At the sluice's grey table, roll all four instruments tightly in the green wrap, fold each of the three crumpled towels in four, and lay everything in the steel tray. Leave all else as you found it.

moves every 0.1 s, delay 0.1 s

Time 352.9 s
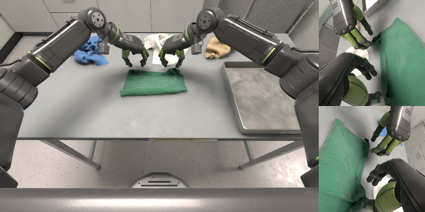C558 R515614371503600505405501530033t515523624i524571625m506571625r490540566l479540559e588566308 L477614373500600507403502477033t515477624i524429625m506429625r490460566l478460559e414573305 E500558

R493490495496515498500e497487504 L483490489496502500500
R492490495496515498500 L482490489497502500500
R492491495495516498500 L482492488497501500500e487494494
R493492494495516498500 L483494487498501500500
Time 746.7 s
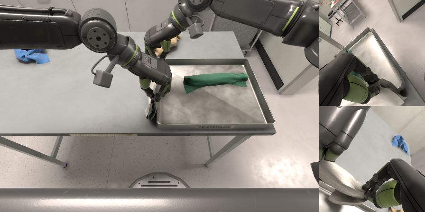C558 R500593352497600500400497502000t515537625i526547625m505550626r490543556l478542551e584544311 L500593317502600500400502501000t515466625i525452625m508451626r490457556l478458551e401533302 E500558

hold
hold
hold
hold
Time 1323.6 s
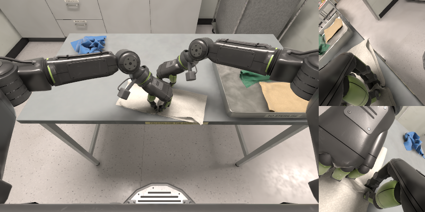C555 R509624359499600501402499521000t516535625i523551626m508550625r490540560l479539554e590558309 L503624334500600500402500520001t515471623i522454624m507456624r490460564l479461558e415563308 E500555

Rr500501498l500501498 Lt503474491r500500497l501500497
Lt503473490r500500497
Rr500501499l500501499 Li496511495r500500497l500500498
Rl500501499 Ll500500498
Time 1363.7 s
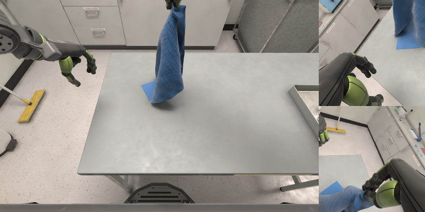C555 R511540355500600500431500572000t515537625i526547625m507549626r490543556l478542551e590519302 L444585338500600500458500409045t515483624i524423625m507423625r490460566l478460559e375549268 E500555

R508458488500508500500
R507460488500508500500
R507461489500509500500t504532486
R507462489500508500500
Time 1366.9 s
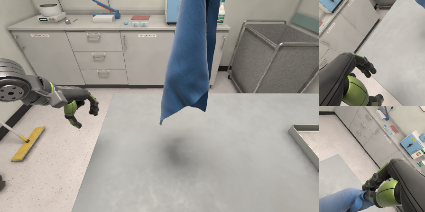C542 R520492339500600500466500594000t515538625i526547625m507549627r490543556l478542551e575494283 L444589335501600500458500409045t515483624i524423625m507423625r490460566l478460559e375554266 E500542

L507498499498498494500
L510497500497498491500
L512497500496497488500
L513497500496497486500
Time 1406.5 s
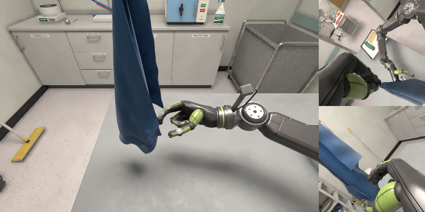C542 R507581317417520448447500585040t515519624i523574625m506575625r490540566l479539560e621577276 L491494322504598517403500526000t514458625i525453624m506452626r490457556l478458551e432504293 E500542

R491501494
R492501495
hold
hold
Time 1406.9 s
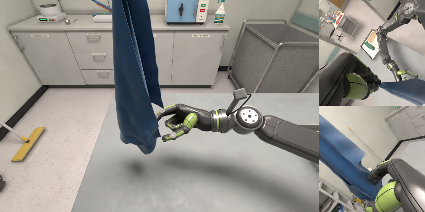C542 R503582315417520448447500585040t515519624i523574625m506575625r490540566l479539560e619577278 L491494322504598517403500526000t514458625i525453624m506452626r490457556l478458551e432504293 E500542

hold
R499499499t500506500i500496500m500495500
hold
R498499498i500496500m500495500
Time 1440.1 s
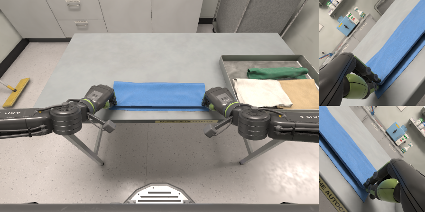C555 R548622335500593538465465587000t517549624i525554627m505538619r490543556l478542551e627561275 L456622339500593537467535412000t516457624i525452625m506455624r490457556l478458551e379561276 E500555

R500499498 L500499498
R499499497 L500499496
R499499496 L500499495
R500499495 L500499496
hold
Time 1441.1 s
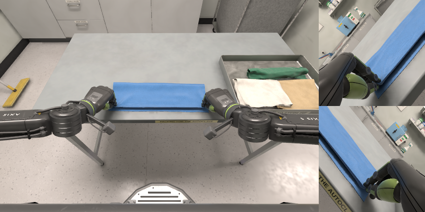C555 R548622334500593538466465587000t517550624i526555627m505539619r490543556l478542551e627561274 L456622338500593537467535412000t516457624i525451625m506455624r490457556l478458551e379561276 E500555

Rt498466501i499523499m501534505r500499506l501497507 L500499499t499529501i501468500m502462503r500501505l501502505
Rt499466501i498521498m501528503r500499503 Lt498534501i498474499m500468501
Rt499479499i496519497m500517501r500500502l500500504 Lt499521500i498487499m499486499r500500502
Rt500482499i496514496m500508500r500500502 Lt500517499l500500502
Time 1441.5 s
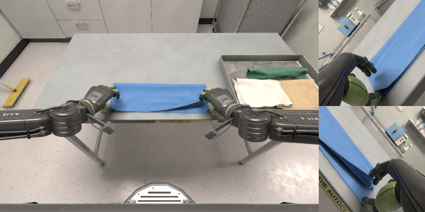C555 R548622334500592538466464587040t515522624i525578626m506576625r490541563l479539558e627561274 L456622338500593538466535413045t515479624i525419626m507418626r490459562l479460556e379561276 E500555

Rt500484499i499503499 Lt500515500m500502500r500500502
Rt500485500i501496501r500500502 Lt500515500m500501500r500500502l500500502
Rt499486500 Lt500515500
R500502498499500500500t499491501i501498501r500499501 Lt500515500
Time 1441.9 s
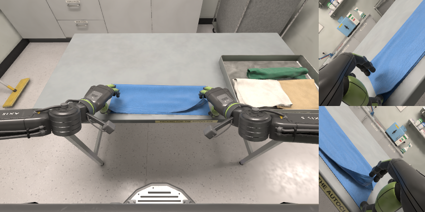C555 R548621335500592538466464587054t516514623i523584624m506582625r490541565l478539560e627561274 L456621339500593538466535413052t515485623i524418625m506418625r490459565l478460558e379560276 E500555

R500502498498500500500t500501501i500498501m500497500r500499499l501500499 L499503498499500500500t500515500r500501501l500501501
R500501499497500500500t500508500i500496500m500495499r500500497l501500497 L499503498497500500500
R500500500496500500500t500498501i500499500m500501500r500500501l501500500 L499502498496500500500
R500498500496499500500t499495501l500500501 L500500498495500500500t499513500
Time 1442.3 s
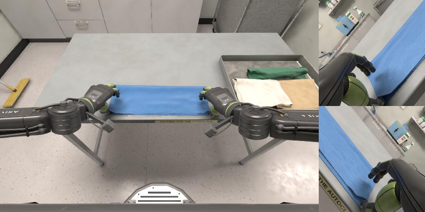C555 R548622334500594535466467588047t516518624i523581625m506578625r490540564l479539558e627560275 L456621338500594535466533412056t516489624i524418625m506418625r490460566l478461559e379560276 E500555

R500495499496499500500t499492501r500500502 L500499498495500500500l501500500e500492503
R500493499495500500500t499495500 L499496498495501500500t500506500
R499491498494500500500t500499500 L499493498494500500500t500501500
R499488498493500500500t500501500 L500489499493500500500t500493501
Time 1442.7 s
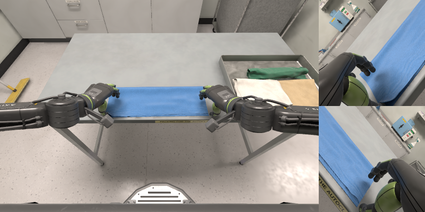C555 R548620334500596528465474590057t515510625i524582625m506582625r490540566l479539560e627558275 L456620338500596527466526409067t515500624i524418625m506418625r490460566l479461559e379557277 E500555

R500485499492500500500 L501485499492500500500t500490501
R500482500491500500500 L501482500491500500500t500491500
R499480502489500500500 L500480502490500500500t500494500
R499478504488500500500e496478507 L500478504489500500500e501490501
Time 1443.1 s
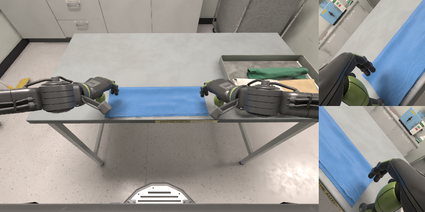C555 R548614333500599515465486593056t515511625i524582625m506582625r490540566l479539560e627552276 L456614337500599515467514407057t515490624i524418625m506418625r490460566l479461559e379551278 E500555

R500475506489500501500e495477507 L500475506488500500500e507479507
R499479505491500501500 L500480504490500500500e507477508
R500489501 L501488502
hold
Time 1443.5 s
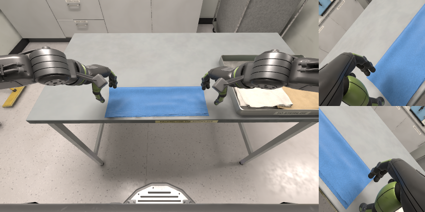C555 R548605335500600500465500594056t515511625i524582625m506582625r490540566l479539560e625544278 L456605339500600500466500406055t515488625i524418625m506418625r490460566l479461559e381543280 E500555

hold
hold
hold
R498499501500498500500 L501499499500502500500
R495499503500496500500 L504499498500504500500
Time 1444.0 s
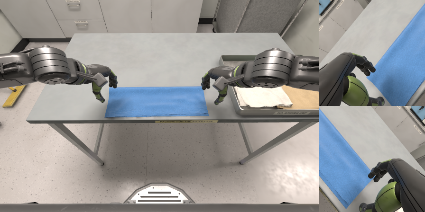C555 R548605335500600500465500594056t515511625i524582625m506582625r490540566l479539560e625543278 L456605339500600500467500406055t515488625i524418625m506418625r490460566l479461559e382543280 E500555

R491499505500493500500 L508499497500507500500
R488499508500490499500 L512500496500511500500
R486499511501487500500 L516500496501514500500
R484499512501485500500 L518499496500515500500
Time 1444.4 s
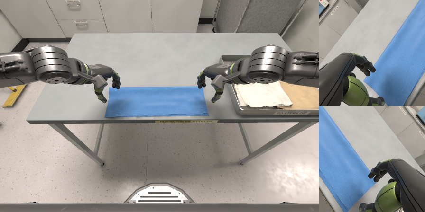C555 R544605338500600500455500590056t515511625i524582625m506582625r490540566l479539560e623543281 L460605338500600500457500410055t515488625i524418625m506418625r490460566l479461559e382543281 E500555

R483499512500484500500 L518499495500516500500
R482499512500484500500 L519499495500516500500
R482500512500484500500 L519500495500516500500e508495510
R482500513501484500500 L519500495500516499500
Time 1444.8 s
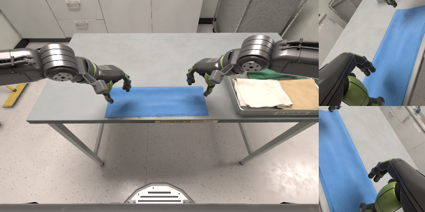C555 R537605343500600500436500577056t515511625i524582625m506582625r490540566l479539560e618542288 L468606337499600500437500423055t515488625i524418625m506418625r490460566l479461559e385542285 E500555

R482500513501484500500 L518500495500516499500
R481499512501483500500e484500516 L519500495500516500500
R479501510500483500500 L520502495500516500500
R478504509500484500500 L521504496500516500500
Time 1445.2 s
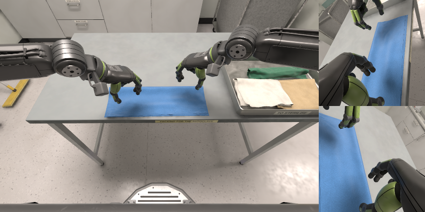C555 R529606349500600500419500558056t515511625i524582625m506582625r490540566l479539560e611542295 L476606335500600500420500441055t515488625i524418625m506418625r490460566l479461559e389541290 E500555

R477507507501484500500 L522506496500516499500
R476507507501484500500 L523507497500516499500
R474508506500484501500 L523508497501516500500
R474508505500484501500 L523509497501516500500e518507516
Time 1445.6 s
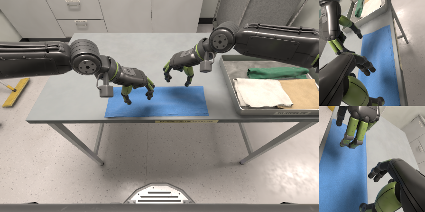C555 R519608353500600500407500537056t515511625i524582625m506582625r490540566l479539560e602546302 L486608334500600500408500462055t515488625i524418625m506418625r490460566l479461559e396543296 E500555

R475508505501484500500 L523508497500515499500e520509516
R475508506501484500500 L522508497500515499500e521509515
R477508505501486500500e470512513 L520508496500514500500e520509513
R481507503501488500500 L517506497500512500500e517511511
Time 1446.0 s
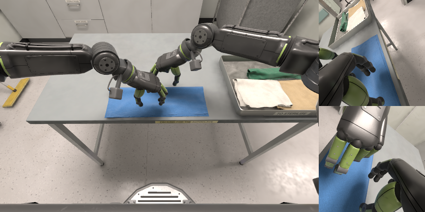C555 R507612356499600500401499513056t515511625i524582625m506582625r490540566l479539560e590553309 L496613333501600500401501485055t515488625i524418625m506418625r490460566l479461559e404546303 E500555

R487502502501491500500 L512502498501508500500
R492503500500495500500 L507503498501505500500
R496500500500498500500
hold
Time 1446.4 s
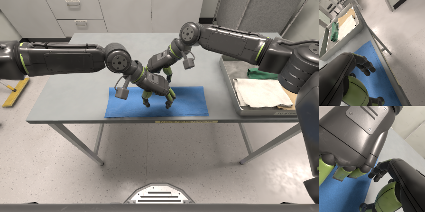C555 R501615357499600500400499499056t515511625i524582625m506582625r490540566l479539560e582556312 L501615332500600500400500498055t515488625i524418625m506418625r490460566l479461559e410549306 E500555

L501498499
hold
R501499499 L500499499
R501501499 L500501499
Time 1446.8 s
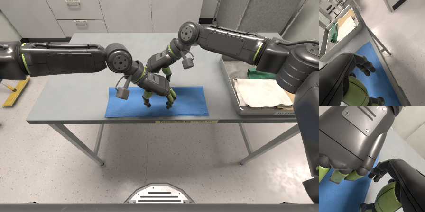C555 R500615357499600500400499499056t515511625i524582625m506582625r490540566l479539560e581556312 L501615332500600500400500499055t515488625i524418625m506418625r490460566l479461559e410549306 E500555

R501503499 L500504499
R500506499 L500507499
R500509499 L500509499
R500510499 L500509499
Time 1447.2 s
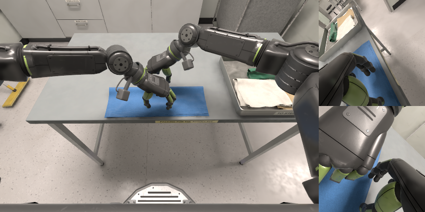C555 R501617357499600500400499499056t515511625i524582625m506582625r490540566l479539560e581557312 L501617332500600500400500499055t515488625i524418625m506418625r490460566l479461559e410551306 E500555

R500510499 L500509499
R500507499 L500507499500500500500
R501505499 L500505499
R501503499
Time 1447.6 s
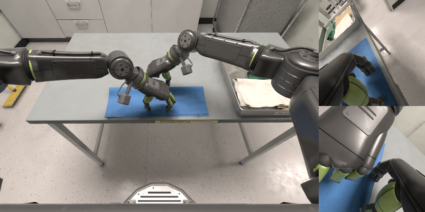C555 R500621357499600500400499499056t515511625i524582625m506582625r490540566l479539560e581560312 L501621332500600500400500499055t515488625i524418625m506418625r490460566l479461559e410553307 E500555

R500502499 L501501499
R500502499 L501502499
R500503499 L500503499
R500503499 L500503499
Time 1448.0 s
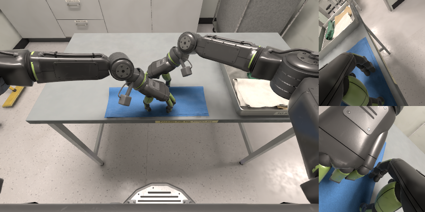C555 R500623357499600500400499499056t515511625i524582625m506582625r490540566l479539560e581561312 L501623332500600500400500499055t515488625i524418625m506418625r490460566l479461559e411554307 E500555

R500502499 L500502499
L500501499
hold
hold
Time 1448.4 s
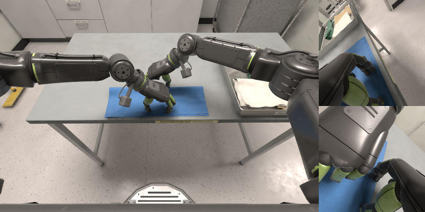C555 R500624357499600500400499499056t515511625i524582625m506582625r490540566l479539560e580562312 L501624332500600500400500499055t515488625i524418625m506418625r490460566l479461559e411554307 E500555

Rt500505500i500495500m500495500 Lt500496500i500505500m500505500
hold
Ri500495500m500495500 Li500505500m500505500
Rt500504500i500495500m500495500 Lt500496500i500505500m500505500
Rt500504500i500495500m500495500 Lt500496500i500505500m500505500
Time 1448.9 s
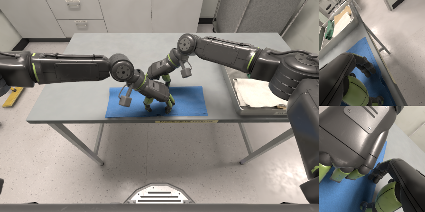C555 R500624357500600500400500499047t515515625i524577625m506577625r490540566l479539560e580562312 L501624332500600500400500499049t515486625i524422625m506422625r490460566l479461559e411554307 E500555

Rt500504500i500495500m500495500 Lt500496500i500505500m500505500
Rt500505499i500496500m500495500 Lt500495500i500505500m500505500
Rt500505499i500496500m500496500 Lt500495500i500505500m500505500
Rt500505500i500496500m500496500 Lt500495500i500505500m500505500
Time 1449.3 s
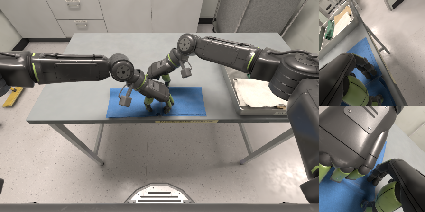C555 R500624357500600500400500499038t515519625i524571625m506571625r490540566l479539560e580562312 L501624332501600500400501499040t515483625i524427625m506428625r490460566l479461559e411554307 E500555

Rt500504500i500496500m500496500 Lt500495500i500505500m500505500
Ri500496500m500496500 Lt500494500i500505500m500505500
Rt500504500i500496500m500496500 Li500505500m500505500
Rt500504500i500496500m500495500 Lt501494500i500505500m500505500
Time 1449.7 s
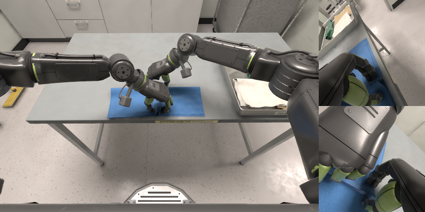C555 R500624357499600500400499499028t515524624i524567625m506566625r490540566l479539560e580562312 L501623332501600500400501499030t514478625i524433625m506434625r490460566l479461559e411554307 E500555

Rt500504500i500495500 Lt501494500i500505500m500505500
Rt500504500i500495500m500495500 Lt501494500i500505500m500505500
Rt500504500i500495500m500495500 Lt500493500i500505500m500506500
Rt500505500i500495500m500495500 Lt500493500i500506500m500506500
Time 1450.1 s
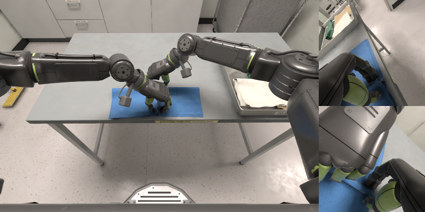C555 R500624357499600500400499499018t515528624i524561625m506561625r490540566l479539560e580562312 L501623332501600500400501499019t515473625i524439626m506440626r490460566l479461559e411554307 E500555

Rt500505500i500495500m500495500 Lt500492499i500506499m500506499
Rt500505500i500495500m500495500 Lt500492499i500507499m500506499
Rt500505500i500494500m500495500 Lt501493500i500506500m500506500
Rt500506500i500494500m500495500 Lt501494500i500505500m500505500
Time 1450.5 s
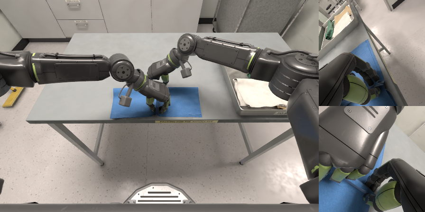C555 R500624357499600500400499499009t515532625i524556626m506555625r490540566l479539560e580562312 L501623332501600500400501499008t514467625i524444626m506446625r490460566l479461559e411554307 E500555

Rt500507500i500493499m500495500 Lt501493499i499506499m500506499
Rt500504500i499492498m500494500 Lt501490497m499505498
Rt500511497i498492498m500496498 Lt502479493i497510496m499510495r500500498l500499498
Rt502523492i496487495m499490494r500500497l500500498 Lt504470487i496514494m498514492r500500497l500500497
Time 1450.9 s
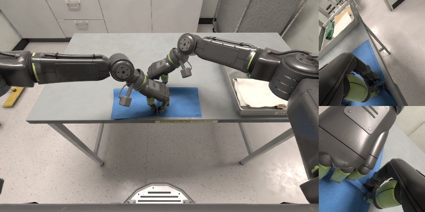C555 R500624357499600500400499499003t515533626i525552626m506551627r490540566l479539560e580562312 L501623332501600500400501499001t514465626i524448626m507449626r490460566l479461559e411554307 E500555

Rt503532486i494484493m498486491 Lt505467485i495515493m498516491r500500497
Rt504534485i494484493m498484491r500500497l501500497 Lr500500497l501500498
Rr500500497 Li496515493r500500497l501499498
Rr500500497l501501498 Lt506468486i500516493r500500497l501499498
